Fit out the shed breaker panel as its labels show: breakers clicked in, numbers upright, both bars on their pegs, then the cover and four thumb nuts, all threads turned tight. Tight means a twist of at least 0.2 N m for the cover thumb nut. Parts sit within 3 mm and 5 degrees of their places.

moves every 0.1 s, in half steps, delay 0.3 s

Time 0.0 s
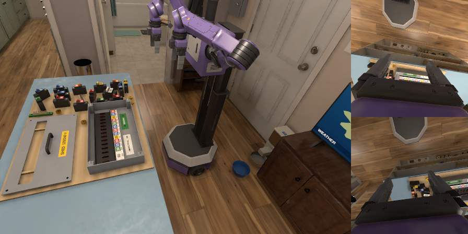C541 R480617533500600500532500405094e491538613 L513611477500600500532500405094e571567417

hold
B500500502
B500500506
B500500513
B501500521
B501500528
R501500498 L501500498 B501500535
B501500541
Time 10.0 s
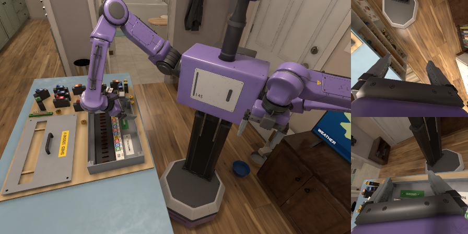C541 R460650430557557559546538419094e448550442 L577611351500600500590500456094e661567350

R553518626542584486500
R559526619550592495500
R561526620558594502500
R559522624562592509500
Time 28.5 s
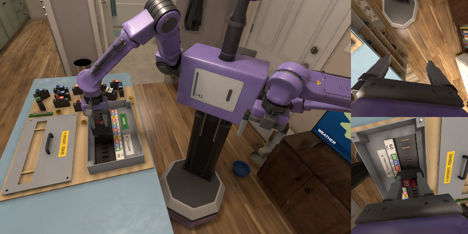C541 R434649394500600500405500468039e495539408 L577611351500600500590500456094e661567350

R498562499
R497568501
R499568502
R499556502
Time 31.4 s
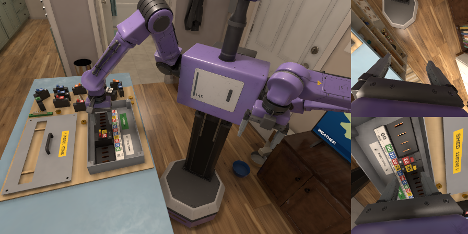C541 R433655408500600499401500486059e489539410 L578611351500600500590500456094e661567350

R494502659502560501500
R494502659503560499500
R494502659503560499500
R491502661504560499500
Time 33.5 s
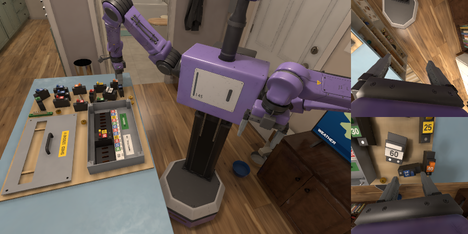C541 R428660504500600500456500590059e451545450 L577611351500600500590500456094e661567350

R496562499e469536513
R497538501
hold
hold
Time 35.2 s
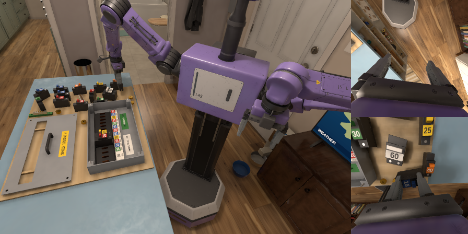C541 R427657503500600500455500590039e452545446 L577611351500600500590500456094e661567350

R512494336499442497500e587484410
R511500333499440497500e590490420
R511500333498440499500e594494429
R513500334498440499500e594498442
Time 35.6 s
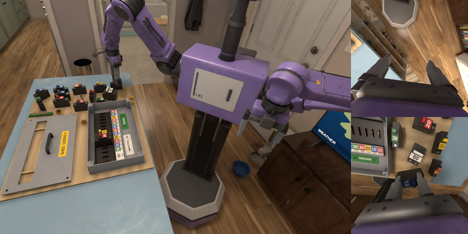C541 R428643485499600501437499577039e467538429 L577611351500600500590500456094e661567350

R513500334498440499500e591502451
R513500334498440499500e584506459
R511500333498440499500e575510467
R511500333496440499500e562502484
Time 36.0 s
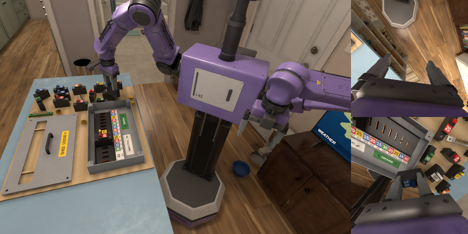C541 R430643456500600501413499550039e483537415 L577611351500600500590500456094e661567350

R513500334496440499500e541494503
R511500333496440499500e524490512
R511502333498442499500e502490513
R511508340498444499500e489500501
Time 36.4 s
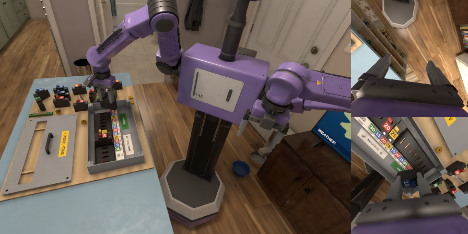C541 R432644428500600501401500516039e497538409 L577611351500600500590500456094e661567350

R509522373498456499500
R507536412498470499500
R504532455497484501500
hold
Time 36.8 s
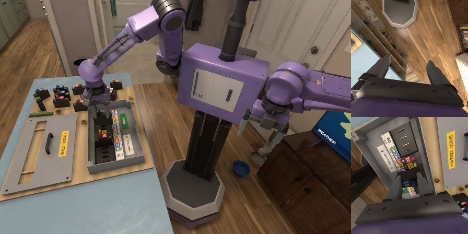C541 R434644399500600501402500481039e499537410 L577611351500600500590500456094e661567350

hold
R502500501498500499500
R500500500
hold
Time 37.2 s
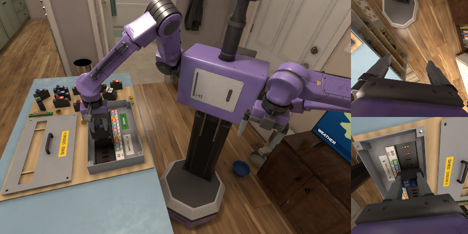C541 R435649388500600501405500468039e496540407 L577611351500600500590500456094e661567350

hold
hold
hold
R501512498
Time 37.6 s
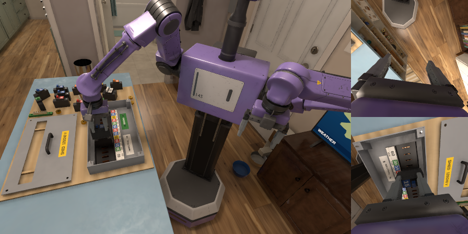C541 R435649388500600500405500468039e496540407 L577611351500600500590500456094e661567350

R502528494
R502548494
R501560498
R499568502
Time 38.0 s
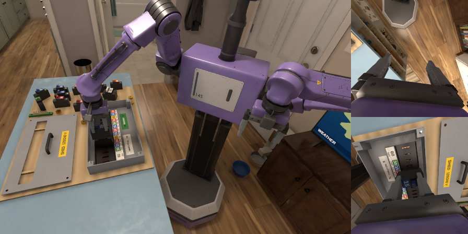C541 R435650388500600500405500468039e496540407 L578611351500600500590500456094e661567350

R499566502
R499556502
R499544502
R501536503
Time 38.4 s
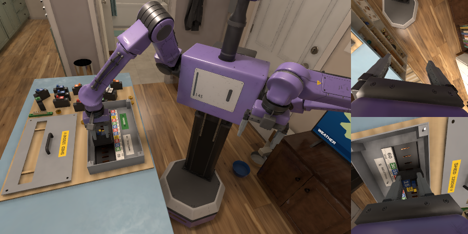C541 R435661387500600500405500468039e490543403 L577611351500600500590500456094e661567350

R501532503
R498530499
R498526499
R498526499
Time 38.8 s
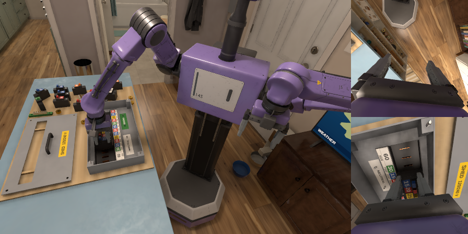C541 R435669388500600500405500468040e485547401 L578611351500600500590500456094e661567350

hold
hold
R498514499
R498504499500500500519
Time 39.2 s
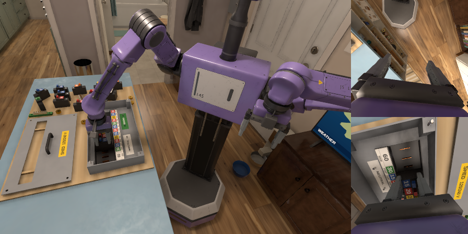C541 R435670388500600500405500468040e483549400 L579611352500600500590500456094e661567350

R498500499
hold
R501496503
R501490503
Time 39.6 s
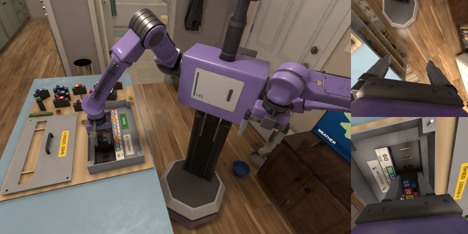C541 R435670388500600500405500468057e484548400 L578611351500600500590500456094e661568350

R500466500
R498440506
R487422536
R476424576e517456545
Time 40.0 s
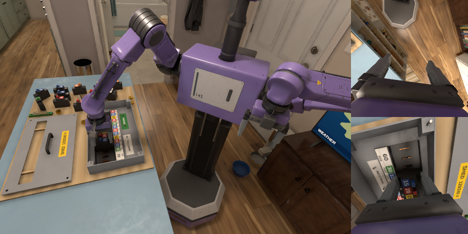C541 R435669388500600500405500468059e484548401 L578611351500600500590500456094e661567350

R464448614
R455476637
R451496648500502500500
R449502649
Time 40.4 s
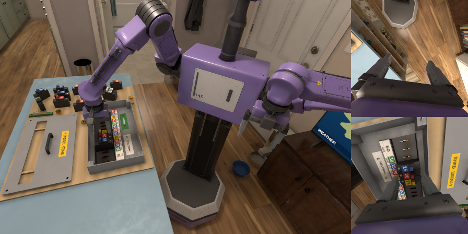C541 R433657395500600500405500468059e489541406 L578611351500600500590500456094e661567350

R450502650502502501500
R452500651
R452500653
R450500652
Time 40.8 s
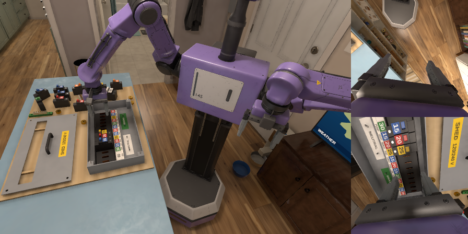C541 R424655420500600499405499469059e481537417 L577611351500600500590500456094e661567350

R448504651
R452510644
R464524614502502501500
R476534576
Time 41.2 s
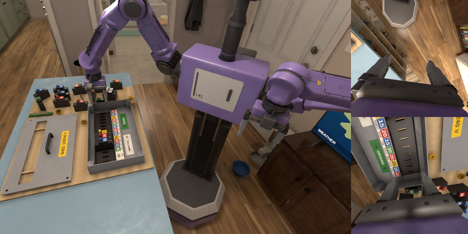C541 R416655446500600499405500469059e469536429 L578611351500600500590500456094e661567350

R488530538
R493516515
hold
R499500502502500501500
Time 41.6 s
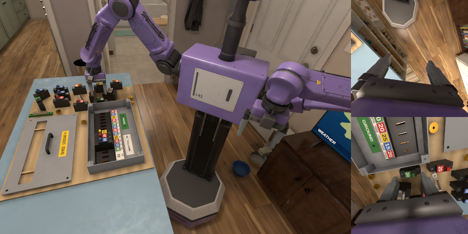C541 R410659465500600499405500470059e459539441 L577611352500600500590500456094e661567350

hold
hold
hold
hold
